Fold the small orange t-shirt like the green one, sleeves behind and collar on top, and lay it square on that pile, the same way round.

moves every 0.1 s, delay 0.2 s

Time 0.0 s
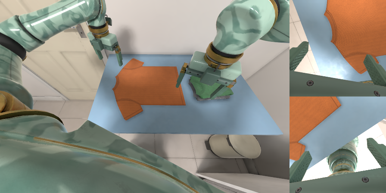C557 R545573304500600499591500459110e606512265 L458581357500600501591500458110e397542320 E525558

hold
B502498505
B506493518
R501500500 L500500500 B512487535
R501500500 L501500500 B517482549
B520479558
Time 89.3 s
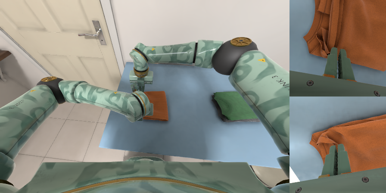C555 R497614337499600491600501496004e562541313 L498614309504593538600498495005e425568304 E500556

R501509500 L502510500
R500508500 L500510500
R500508499 L499509500500500500497
R500505499 L500505500
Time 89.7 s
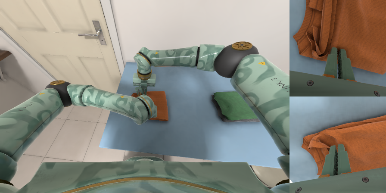C555 R499618336499599489600501496004e564544313 L501619309504592539600498495005e428572303 E500556

L500501499500500500507
hold
hold
hold
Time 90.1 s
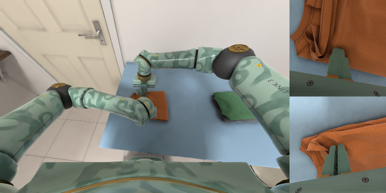C555 R499621336499599489600501496004e563545313 L501622309504592539600498495004e427573302 E500556

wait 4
R497500500 L497500500
R493500500 L493500500
R490500500 L490500500
R489500500 L488500500
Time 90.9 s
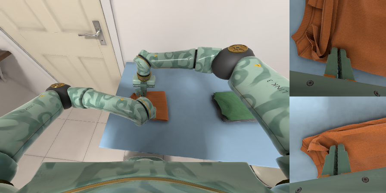C555 R498621336499599489600501496004e563546313 L500622309504592539600498495004e427573302 E500556

R488501500 L487500501
R487501500 L486500500
R486501500 L485500500
R486501500 L484501501
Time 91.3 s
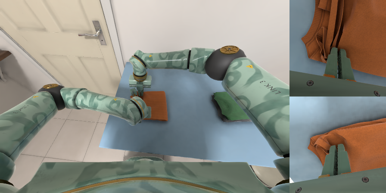C555 R493621337499599489600501496004e558546312 L495622310504592539600498495004e421573301 E500556

R486502501 L485501501
R486502501 L485501501
R487502500 L486501501
R488502500 L488501500
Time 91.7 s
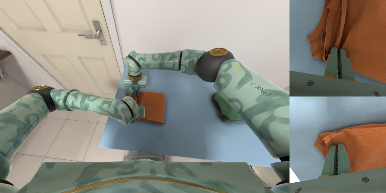C555 R487622337499599489600501496004e551547312 L488622310504592539600498495004e414573298 E500556

R490501501 L490501500
R492501500 L492502500
R496500500 L495501500
hold
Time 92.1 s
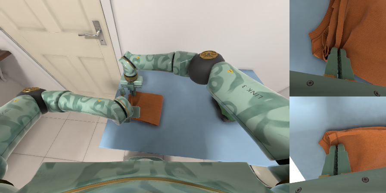C555 R482623337499599489600501496004e545549310 L483623310504592539600497495004e409572296 E500556

hold
hold
hold
R500496500500501500500 L500496500499500500500
R500493501500502499500 L499492500
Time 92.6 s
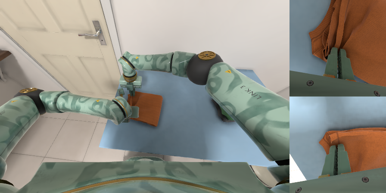C555 R482623337499599489600501496004e544549310 L482623310504592539600498495004e407572295 E500556

R500491501500503499500 L498490500498500500500
R499491501500504500517 L498490500497500500516
R500492502500505500500 L497492500497501500500
R500494503500506499516 L496494500496501501517
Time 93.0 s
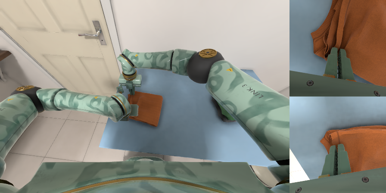C555 R482620338499599489600500492006e544547310 L481620311504593536600497495005e407570296 E500556

R500495504500508499500 L494496500495501501500
R499496505499510499507 L493497501494501501507
R499497505499511499500 L493498501494501501500
R499498505499510499500 L492498501495501501500
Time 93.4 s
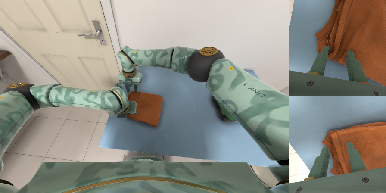C555 R481618340499599489598499479043e543546310 L479618311504596529600498494042e404566296 E500556

R500499505500509499500 L492499501495501501500
R500499504500507499500 L493499501496501501500
R500499503500504500500
L498500500
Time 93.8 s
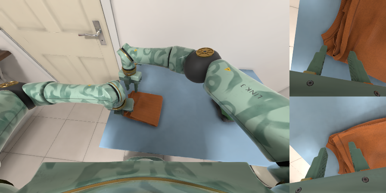C555 R481617342499599488594497466043e540546309 L475617311503598521600499492042e401564295 E500556

L500500500499500500500
hold
hold
R500500499500500499500 L500501499500501499500
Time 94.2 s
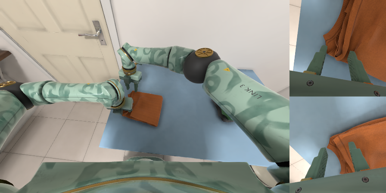C555 R481617343499599488594497465043e540546309 L475617312503598520600499492042e401564295 E500556

R501501498500500498500 L500502498500501498500
R501503498500499496500 L500503498499501496500
R502504498500499494500 L501503499498502495500
R502505498501500493500 L501505499498503493500
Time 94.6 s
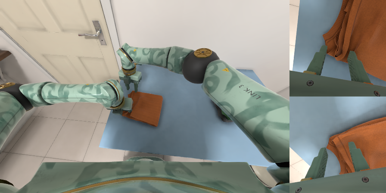C555 R481618342501599488594495465043e540546309 L475618311505598520600497491042e400565294 E500556

R502506498501500493500 L501506498498503492500
R502507499500499494500 L501507498499503494500
R502508499500499495500 L501508499499502495500
R501508499 L501508500499501497500
